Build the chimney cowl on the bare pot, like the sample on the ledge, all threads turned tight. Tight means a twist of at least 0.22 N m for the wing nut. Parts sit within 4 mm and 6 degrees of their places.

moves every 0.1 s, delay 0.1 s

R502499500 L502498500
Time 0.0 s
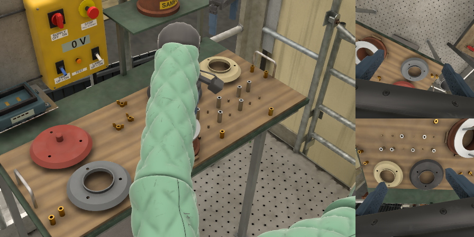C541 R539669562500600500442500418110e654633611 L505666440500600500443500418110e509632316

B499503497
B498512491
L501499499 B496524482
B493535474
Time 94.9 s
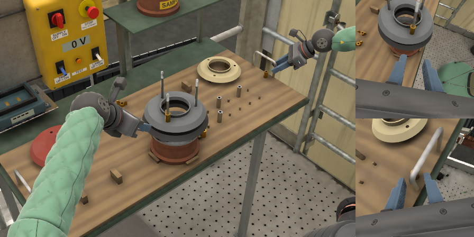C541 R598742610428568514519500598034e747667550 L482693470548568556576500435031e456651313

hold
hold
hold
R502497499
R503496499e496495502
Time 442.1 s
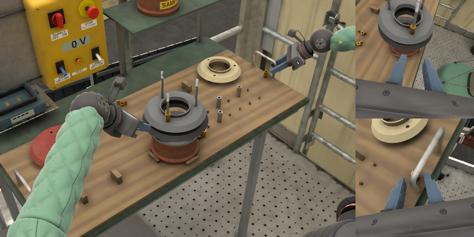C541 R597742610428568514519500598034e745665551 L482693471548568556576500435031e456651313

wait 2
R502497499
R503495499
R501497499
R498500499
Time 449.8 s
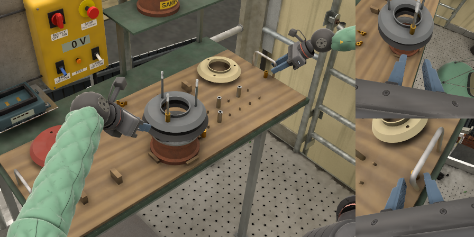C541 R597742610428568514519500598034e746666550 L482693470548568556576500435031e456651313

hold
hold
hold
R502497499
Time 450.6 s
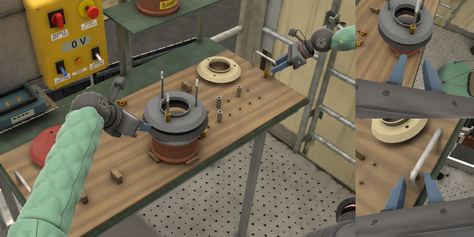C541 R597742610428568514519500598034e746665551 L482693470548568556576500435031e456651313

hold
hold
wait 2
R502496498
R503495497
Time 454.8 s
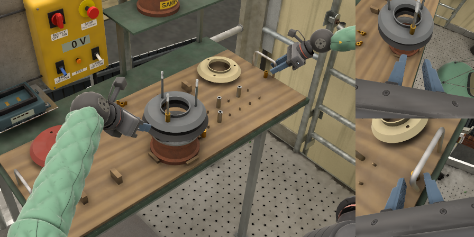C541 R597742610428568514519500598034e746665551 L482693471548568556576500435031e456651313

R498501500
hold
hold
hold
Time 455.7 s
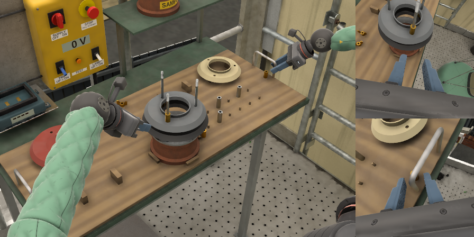C541 R597742610428568514519500598034e746665551 L482693471548568556576500435031e456651313

R498500500
hold
R499499499
hold
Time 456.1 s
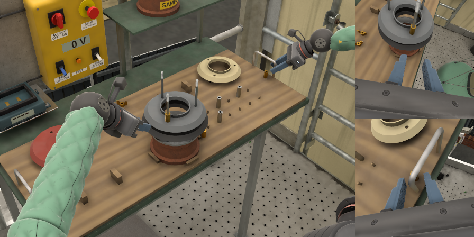C541 R597742611428568514519500598034e745665551 L482693471548568556576500435031e456651313

hold
R502497498
R503496497
R501497497
R498500499
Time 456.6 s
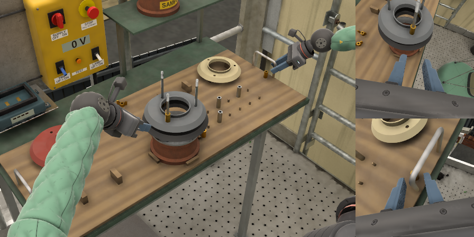C541 R597742610428568514519500598034e746665550 L482693471548568556576500435031e456651313

hold
hold
hold
hold
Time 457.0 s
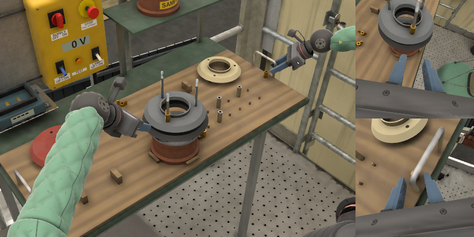C541 R597742610428568514519500598034e746665551 L482693471548568556576500435031e456651313

hold
R502497498
R503496498
R501497499
R498500499
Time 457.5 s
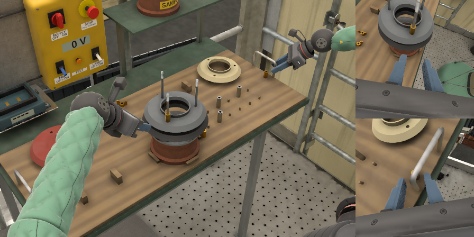C541 R597742610428568514519500598034e746665550 L482693471548568556576500435031e456651313

hold
hold
hold
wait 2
R502497499
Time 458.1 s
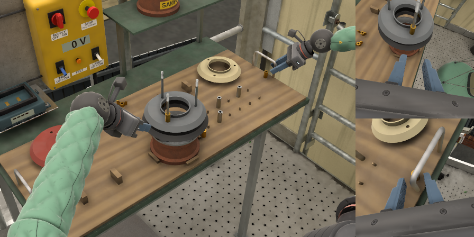C541 R597742610428568514519500598034e746665551 L482693471548568556576500435031e456651313

R503496499
R501497499
R498500500
hold
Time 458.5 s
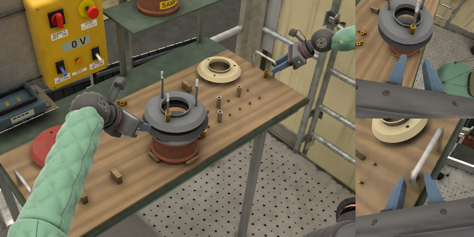C541 R597742610428568514519500598034e746665550 L482693470548568556576500435031e456651313

hold
hold
hold
hold
R502497498
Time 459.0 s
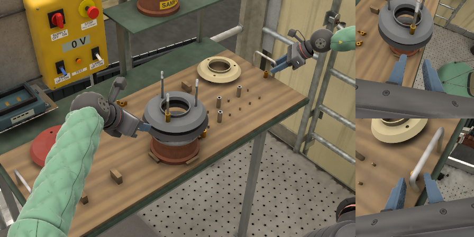C541 R597742610428568514519500598034e746665551 L482693470548568556576500435031e456651313

R503496498
R501497499
R498500499
hold
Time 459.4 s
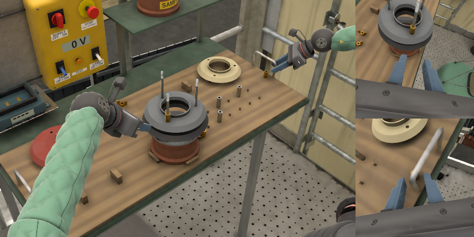C541 R598742610428568514519500598034e746666550 L482693470548568556576500435031e456651313

R499499499
hold
R500498499
hold
R502497499
R503495498
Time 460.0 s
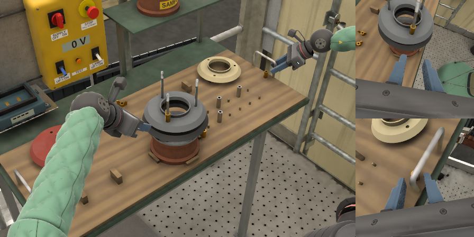C541 R597742610428568514519500598034e746666551 L482693470548568556576500435031e456651313

R501497499
R498500499
R498501499
hold
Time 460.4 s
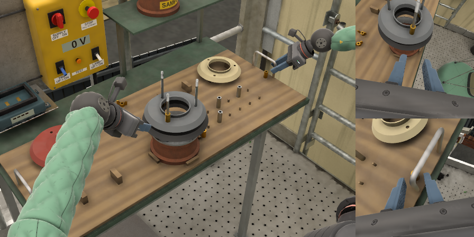C541 R597742610428568514519500598034e746666551 L482693470548568556576500435031e456651313

hold
hold
hold
R502497499
R503496498
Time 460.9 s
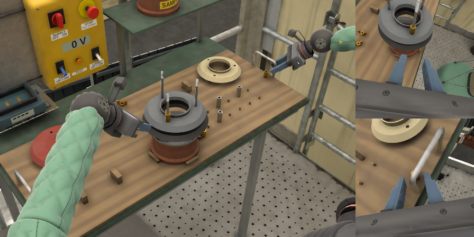C541 R597742610428568514519500598034e746666551 L482693470548568556576500435031e456651313

R501497499
R498500499
hold
R499499499
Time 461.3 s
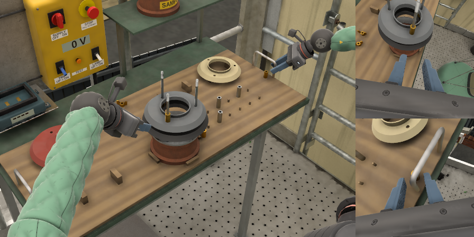C541 R597742610428568514519500598034e746666551 L482693470548568556576500435031e456651313

hold
hold
R502496499
R503496499
R501498499
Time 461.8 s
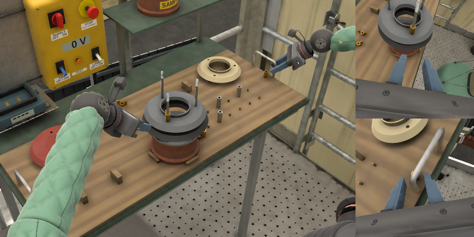C541 R597742610428568514519500598034e746666551 L482693471548568556576500435031e456651313

R499500499
R498500499
hold
hold
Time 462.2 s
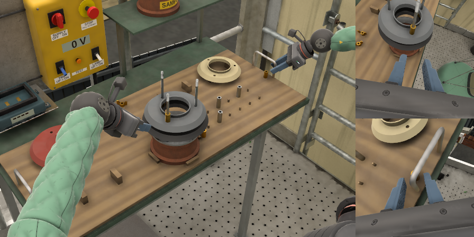C541 R597742610428568514519500598034e746666551 L482693471548568556576500435031e456651313

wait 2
R502497499
R503496500
R501497500e493496504
R498500500
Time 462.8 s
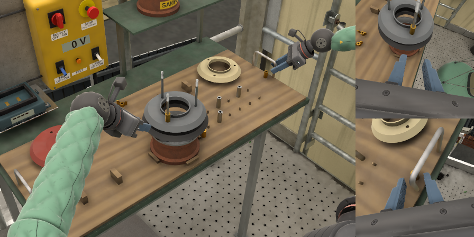C541 R597742610428568514519500598034e746666550 L482693471548568556576500435031e456651313

hold
hold
hold
hold
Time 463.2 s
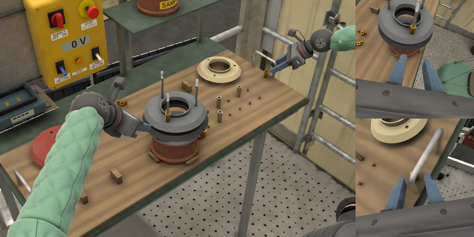C541 R597742611428568514519500598034e745665551 L482693471548568556576500435031e456651313

R502497498
R503496497
R501498498
R498500499
hold
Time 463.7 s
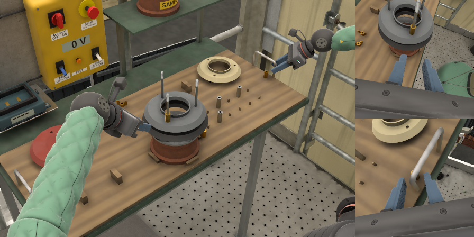C541 R597742610428568514519500598034e746665550 L482693470548568556576500435031e456651313

hold
hold
hold
hold
R502497499
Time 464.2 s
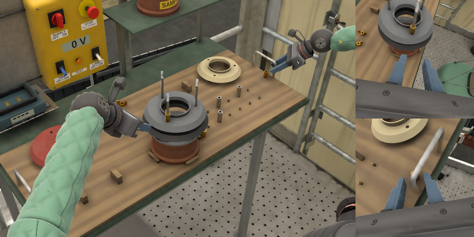C541 R597742610428568514519500598034e745665551 L482693470548568556576500435031e456651313

R503496499
R501498499
R498500500
R498501500
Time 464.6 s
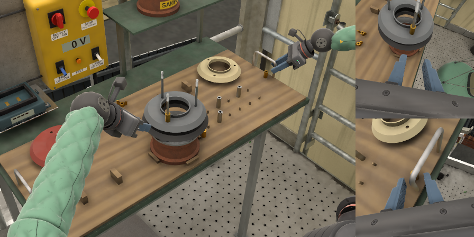C541 R597742610428568514519500598034e746665550 L482693470548568556576500435031e456651313

hold
hold
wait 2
R502496498
R503495497
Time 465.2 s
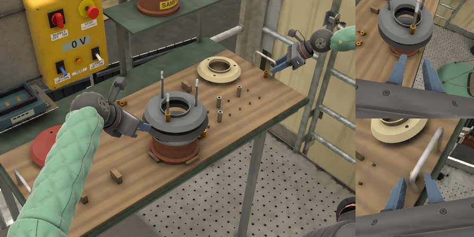C541 R597742610428568514519500598034e745665551 L482693470548568556576500435031e456651313

R501497498
R498500499
R497501499
hold
